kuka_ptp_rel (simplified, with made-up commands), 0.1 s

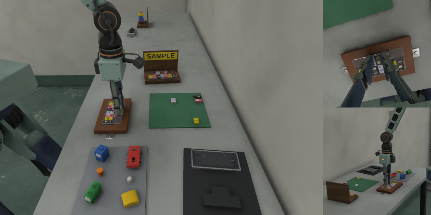R joints -31 29 2 125 -2 26 16, 357 210 843, 0 0 -100, 32 -95 0, 21. Torso joints 350. Camera 661 -300 1272, -24 76 -60, 95 30 0

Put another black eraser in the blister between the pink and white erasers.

PTP_REL {A1 0.17, A2 -1.41, A3 0.10, A4 0.03, A5 0.06, A6 1.33, A7 -0.13}
GRIP(21.5)
